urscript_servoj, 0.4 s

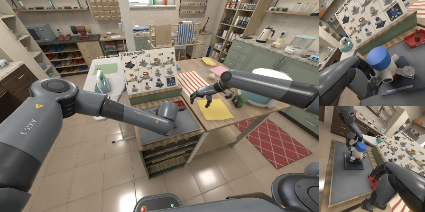R joints 58 88 -64 103 118 -47 -40, 570 -306 166, 1 1 -100, 54 84 1, 70, tips 16 3 124, 27 90 125, 6 90 125, -13 40 67. L joints 89 28 -101 108 55 -87 134, 514 -46 102, 0 0 -100, -89 -46 0, 27, tips 17 -25 123, 25 -69 125, 6 -68 124, -13 -40 66. Torso joints 706. Base. Head -6 46. Camera 130 -8 623, 70 -8 -71, -11 -99 0
servoj([1.0070, 1.5369, -1.1196, 1.8048, 2.0515, -0.8280, -0.6973]) # right
rq_move(69) # right
set_thumb([0.016, 0.003, 0.124]) # right
set_index([0.027, 0.090, 0.125]) # right
set_middle([0.006, 0.090, 0.125]) # right
set_ring([-0.013, 0.040, 0.067]) # right
servoj([1.5617, 0.4913, -1.7584, 1.8931, 0.9513, -1.5230, 2.3413]) # left
rq_move(183) # left
set_thumb([0.017, -0.025, 0.123]) # left
set_index([0.025, -0.069, 0.125]) # left
set_middle([0.006, -0.068, 0.124]) # left
set_ring([-0.013, -0.040, 0.066]) # left
set_torso([0.706])
set_base([0.000, 0.000, 0.0000])
set_head([-0.1111, 0.7943])

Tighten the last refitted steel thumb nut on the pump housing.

servoj([1.0138, 1.5435, -1.1167, 1.8135, 2.0508, -0.8336, -0.6874]) # right
rq_move(70) # right
set_thumb([0.017, 0.004, 0.124]) # right
set_index([0.028, 0.090, 0.125]) # right
servoj([1.5245, 0.3220, -1.6328, 1.6567, 1.2272, -1.8042, 2.7185]) # left
rq_move(205) # left
set_thumb([0.017, -0.029, 0.123]) # left
set_index([0.025, -0.064, 0.125]) # left
set_middle([0.006, -0.064, 0.124]) # left
set_ring([-0.013, -0.041, 0.066]) # left
set_torso([0.702])
set_base([0.000, 0.000, 0.0002])
set_head([-0.1131, 0.7935])
